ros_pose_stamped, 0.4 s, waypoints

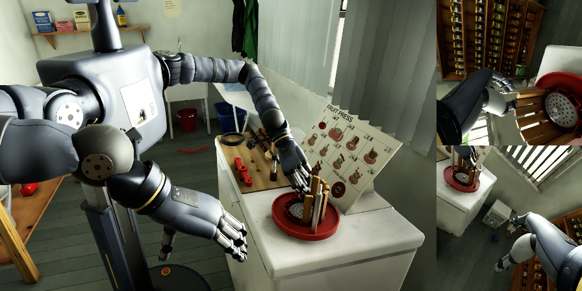R 431 -311 325, -1 0 -100, 87 50 0, 96, tips 15 -12 123, 21 106 124, 4 106 125, -13 107 122, -28 104 102. L 568 112 181, 59 7 -80, -14 99 -2, 23, tips 15 -28 124, 24 -66 125, 6 -66 125, -10 -41 61, -22 -40 55. Base. Camera 579 -576 667, -33 82 -46, 93 35 -5
right_pose: {position: {x: 0.4310, y: -0.3114, z: 0.3251}, orientation: {x: -0.502, y: -0.865, z: 0.001, w: 0.002}}
right_gripper: {position: 0.0960}
right_thumb: {thumb_x: 0.0149, thumb_y: -0.0120, thumb_z: 0.1231}
right_index: {index_x: 0.0211, index_y: 0.1056, index_z: 0.1242}
right_middle: {middle_x: 0.0039, middle_y: 0.1063, middle_z: 0.1253}
right_ring: {ring_x: -0.0125, ring_y: 0.1067, ring_z: 0.1216}
right_little: {little_x: -0.0282, little_y: 0.1044, little_z: 0.1022}
left_pose: {position: {x: 0.5681, y: 0.1117, z: 0.1811}, orientation: {x: -0.070, y: 0.947, z: 0.011, w: 0.313}}
left_gripper: {position: 0.0226}
left_thumb: {thumb_x: 0.0148, thumb_y: -0.0281, thumb_z: 0.1244}
left_index: {index_x: 0.0237, index_y: -0.0656, index_z: 0.1251}
left_middle: {middle_x: 0.0063, middle_y: -0.0658, middle_z: 0.1250}
left_ring: {ring_x: -0.0098, ring_y: -0.0411, ring_z: 0.0608}
left_little: {little_x: -0.0216, little_y: -0.0399, little_z: 0.0555}
base: {forward: 0.0000, left: 0.0000, turn_left: 0.000}

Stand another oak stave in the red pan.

right_pose: {position: {x: 0.4301, y: -0.3108, z: 0.3256}, orientation: {x: -0.502, y: -0.865, z: 0.001, w: 0.002}}
left_pose: {position: {x: 0.5066, y: 0.2268, z: 0.2376}, orientation: {x: -0.246, y: 0.927, z: 0.027, w: 0.283}}
left_gripper: {position: 0.0237}
left_thumb: {thumb_x: 0.0149, thumb_y: -0.0279, thumb_z: 0.1244}
left_index: {index_x: 0.0237, index_y: -0.0657, index_z: 0.1251}
left_middle: {middle_x: 0.0063, middle_y: -0.0660, middle_z: 0.1249}
left_ring: {ring_x: -0.0098, ring_y: -0.0407, ring_z: 0.0649}
left_little: {little_x: -0.0209, little_y: -0.0398, little_z: 0.0588}
